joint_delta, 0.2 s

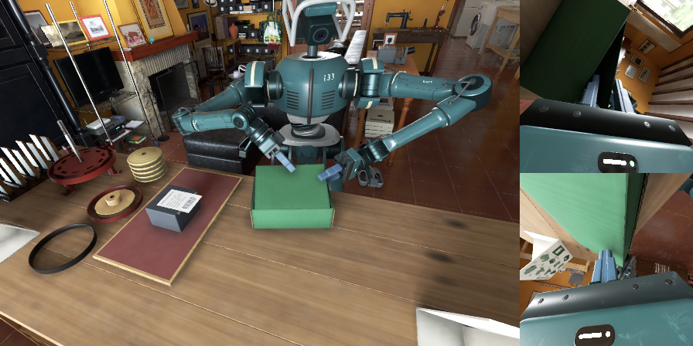R joints 71 48 -65 119 -89 62 -39, 430 -50 993, 18 68 -71, -93 -11 -34, 0. L joints 103 51 -134 128 -55 -29 -114, 438 45 957, 55 -82 -19, 35 1 94, 26. Torso joints 350. Base. Camera 1078 -11 1450, -79 -17 -59, -16 98 -6

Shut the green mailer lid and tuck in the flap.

R496505489503494489497501 L426601574503419583513499 T505 B500500500
